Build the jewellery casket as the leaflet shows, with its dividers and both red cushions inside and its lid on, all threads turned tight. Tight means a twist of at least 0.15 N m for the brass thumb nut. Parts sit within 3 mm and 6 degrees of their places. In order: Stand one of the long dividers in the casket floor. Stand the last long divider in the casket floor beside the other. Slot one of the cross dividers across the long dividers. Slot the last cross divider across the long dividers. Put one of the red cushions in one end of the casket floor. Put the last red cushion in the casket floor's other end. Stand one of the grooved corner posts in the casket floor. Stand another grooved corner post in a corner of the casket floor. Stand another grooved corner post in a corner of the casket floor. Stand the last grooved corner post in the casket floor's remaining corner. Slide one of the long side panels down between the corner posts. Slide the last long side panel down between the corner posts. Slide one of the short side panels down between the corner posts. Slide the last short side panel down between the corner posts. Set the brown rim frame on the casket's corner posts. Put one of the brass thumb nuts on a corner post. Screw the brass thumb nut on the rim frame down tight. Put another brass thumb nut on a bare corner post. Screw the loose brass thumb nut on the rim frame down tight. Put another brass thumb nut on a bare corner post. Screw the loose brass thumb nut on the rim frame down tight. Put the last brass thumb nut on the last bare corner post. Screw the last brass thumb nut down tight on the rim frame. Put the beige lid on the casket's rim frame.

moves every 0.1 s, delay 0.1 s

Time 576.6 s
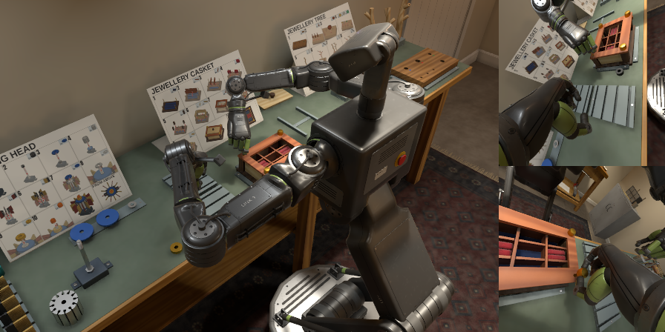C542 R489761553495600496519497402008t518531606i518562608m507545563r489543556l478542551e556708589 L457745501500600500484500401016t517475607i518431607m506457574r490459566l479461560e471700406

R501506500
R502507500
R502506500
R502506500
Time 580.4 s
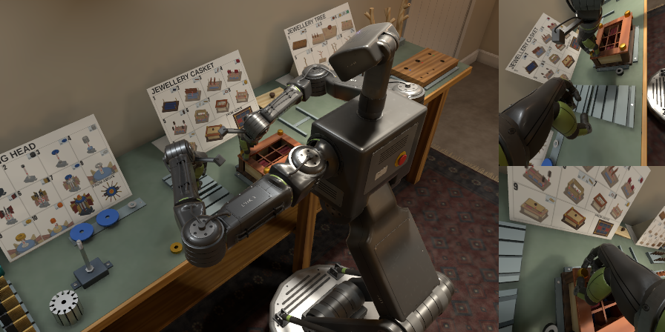C542 R489766554494600496498504600008t517531607i518562608m507545563r489543556l478542551e549710582 L457745501500600500484500401016t517475607i518431607m506457574r490459566l479461560e470700406

R502502498498522497500
hold
R502502498499502499500
hold
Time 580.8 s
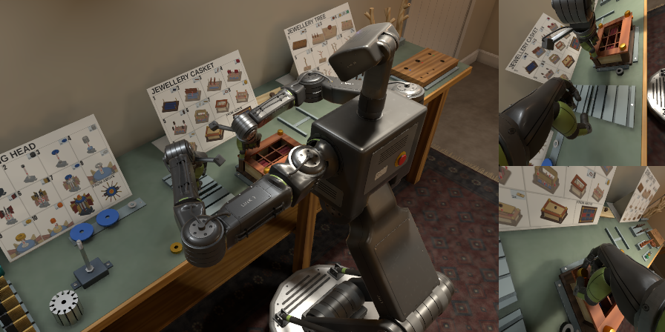C542 R489766554495600497518504598008t517531607i518562608m507545563r489543556l478542551e546712578 L457745501500600500484500401016t517475607i518431607m506457574r490459566l479461560e470700406

Rt501507496i501491496
Rt501503498i501496498
R501502499499498499500t500499500i500501500
R501502499499490500500t500497500i500502500
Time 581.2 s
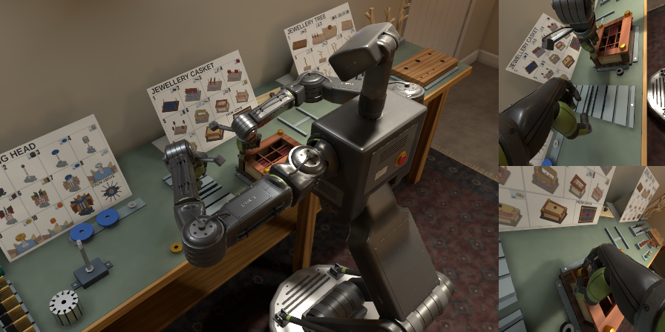C542 R489766554495600496517504598008t518531607i518563608m507545563r489543556l478542551e546712578 L457745501500600500484500401016t517475607i518431607m506457574r490459566l479461560e470700406

R502501499500479500500t500495501i500503500
R502501500501467501500t500497500
R502501500502456502500
R502501501503451502500i500501500m500500501r500500501l500500501e527493530
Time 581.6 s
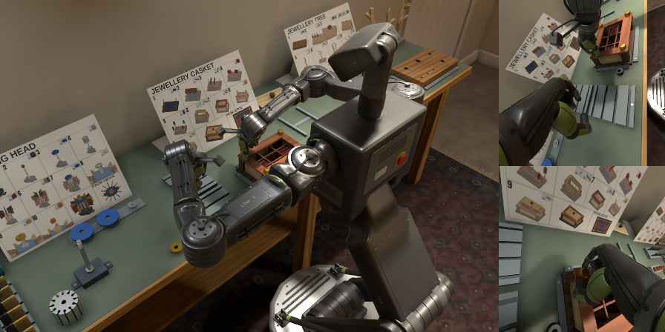C542 R489766553495600496461502592014t518527607i518566608m507545563r489543556l478542551e552709586 L457745501500600500484500401016t517475607i518431607m506457574r490459566l479461560e470700406

R501500501503449502500m500499505r500498503l501498503
R501500500502449502500m500499506r500499503l501497505
R501500500502449503500m500500506r500498506l500499503
R501500501502450503500m500500506l501498503e533488523
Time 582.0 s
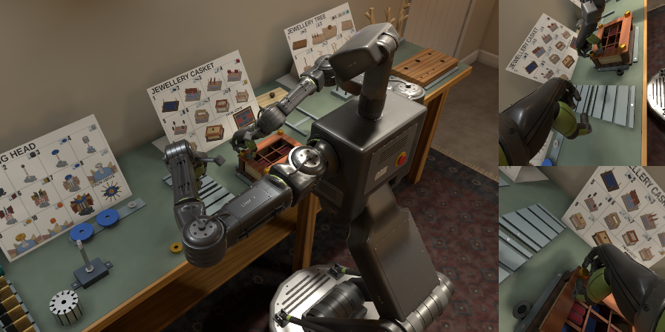C542 R489766553496600496413498549014t518527607i518567608m507544569r490541560l478540555e566706598 L457745501500600500484500401016t517475607i518431607m506457574r490459566l479461560e470700406

R501500501502450503500m500500505r500500504l501499503
R500500501502455502500r500500502e519481512
R500500501501463502500r500500502l500500502
R500499500501469502500m500500501r500500502
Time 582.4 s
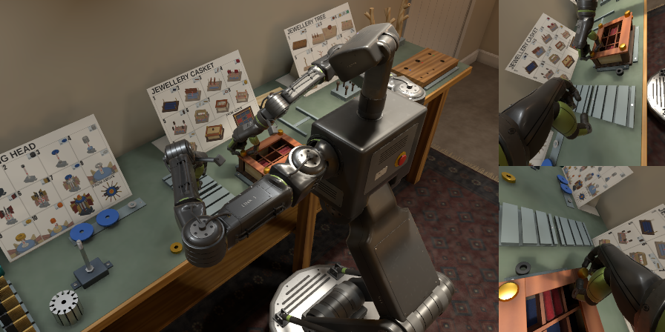C542 R489766553496600496402495478014t518527607i518567608m507544573r490540565l479539559e575699604 L457745501500600500484500401016t517475607i518431607m506457574r490459566l479461560e471701406

R500499501501471502500l500500501
R500500502501472502500r500500501
R499501501501473502500
R500501500502472501500e498530498
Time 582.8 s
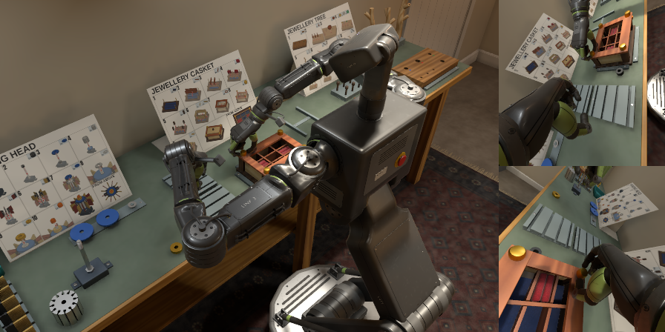C542 R488766554496600496420494441014t518527607i518567608m507544574r490540566l478539559e575698604 L457745501500600500484500401016t517475607i518431607m506457574r490459566l479461560e471701406

R501501499502467501500e497546494
R502502499502462502500e490543488
R502503499502457502500
R501501499503453502500
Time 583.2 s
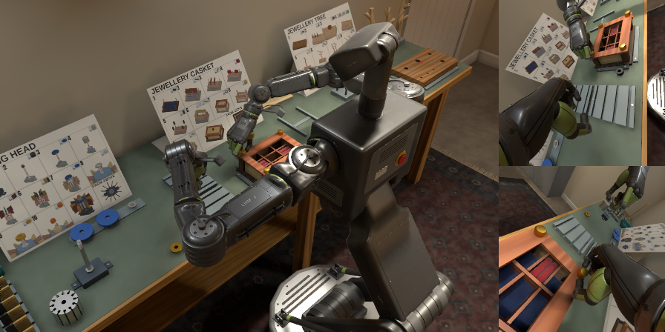C542 R489766554496600496458494409014t518527607i518567608m507544574r490540566l478539559e570715599 L457745501500600500484500401016t517475607i518431607m506457574r490459566l479461560e471700406

R501501499503450502500
R502501499503449502500e456489467
R502501499503452502500
R501500500503461502500
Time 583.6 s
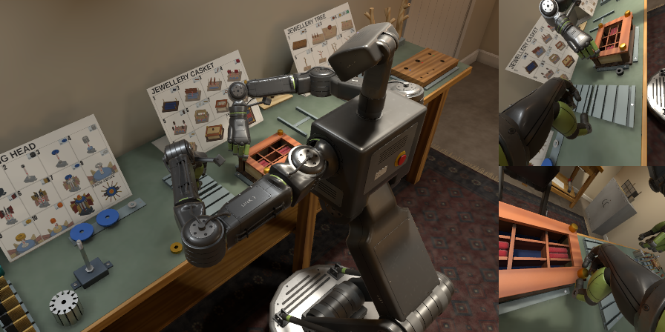C542 R489766553495600494530496405014t518527607i518567608m507544574r490540566l478539559e553713586 L457745501500600500484500401016t517475607i518431607m506457574r490459566l479461560e471700406

R502500500503473501500
R502500501503486501500
hold
hold
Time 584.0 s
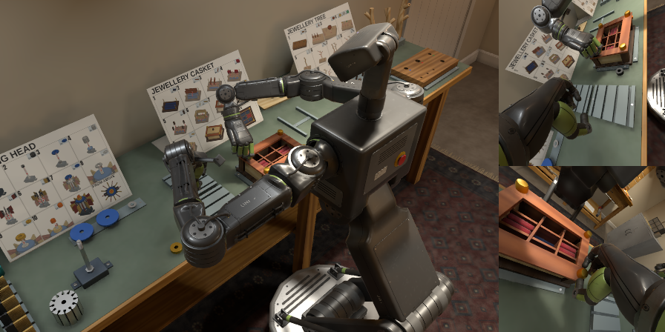C542 R489766553495600495553499415014t518527607i518567608m507544574r490540566l478539559e548712580 L457745501500600500484500401016t517475607i518431607m506457574r490459566l479461560e470700406

hold
hold
hold
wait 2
R502499500e498494500
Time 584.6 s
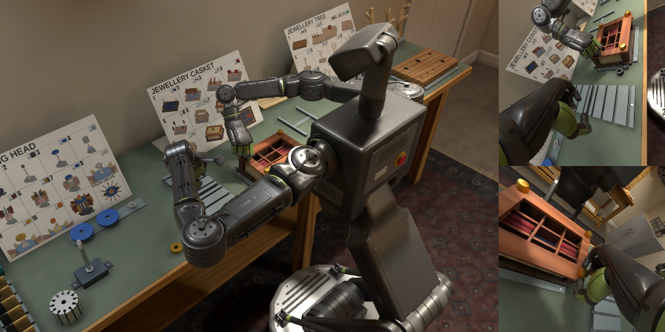C542 R489766553495600496553499415014t518527607i518567608m507544574r490540566l478539559e548712580 L457745501500600500484500401016t517475607i518431607m506457574r490459566l479461560e471700406

R503498500
R502498501
hold
hold
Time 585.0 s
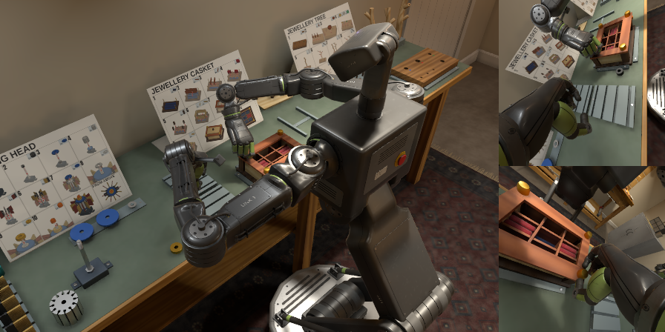C542 R489765554495600496553499415014t518527607i518567608m507544574r490540566l478539559e548710580 L457745501500600500484500401016t517475607i518431607m506457574r490459566l479461560e471700406

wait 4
R502501500500501500500t500505500i500495500
R502500500499503500500
R502500500499513500500i500495500
R501501500499524499500t500499499i500499499
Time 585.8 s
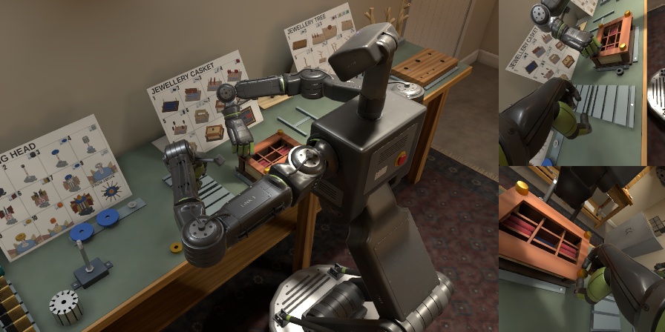C542 R489765553495600496545498411009t517530607i518563608m507544574r490540566l478539559e550711583 L457745501500600500484500401016t517475607i518431607m506457574r490459566l479461560e471700406

R501501500498537498500t500502498i501497498m500500499r500500499l501500499e526505527
R501500501497546498500t501506497i501493497m500500497r500500497l501501497
R502500501497550499500t501509496i501492496e541500534
R501500501497550499500m500500497r500500497l501500497
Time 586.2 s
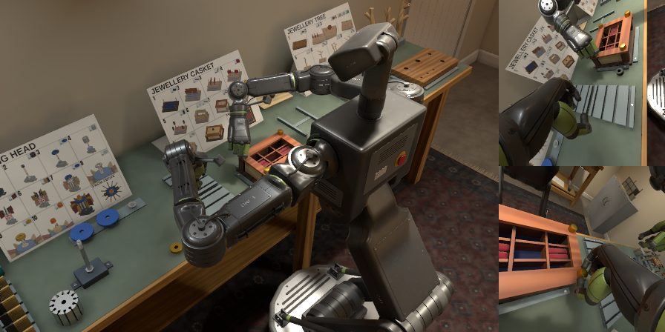C542 R489765553496600496493496400008t517530606i518563608m507544572r490541564l479539557e564713596 L457745501500600500484500401016t517475607i518431607m506457574r490459566l479461560e471700406

R501500501497547499500t501509497i502490496m500500497r500500497l500500498
R500499501497542499500m500500497l500500498e523479517
R500499501498538499500m500500497r500500497l500501498
R500500501498534499500m500500497l501501498
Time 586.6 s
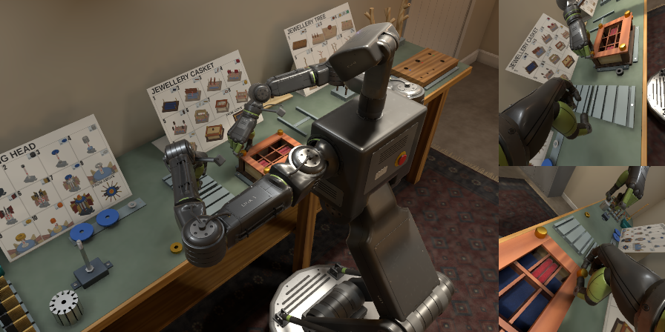C542 R489765553496600496433495426008t517530606i518563608m507544568r490540561l479540555e574706603 L457745501500600500484500401016t517475607i518431607m506457574r490459566l479461560e471700406

R501500500498531499500t501509496m500500497r500501497l500501498
R502500500497530499500e504495502 Le500499500
R502501500497533499500m500500497r500501498l500501498e505518501
R502501500498536498500
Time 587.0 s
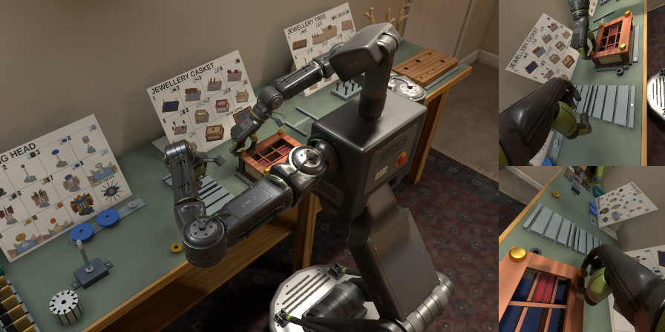C542 R489765553496600496406495465008t517530607i518562609m507544565r490541558l478541552e577704605 L457745501500600500484500401016t517475607i518431607m506457574r490459566l479461560e470700406

R502501500498540498500
R501501500498546498500i501490494m500501499r500501499
R501501500497550498500
R501501500497552498500
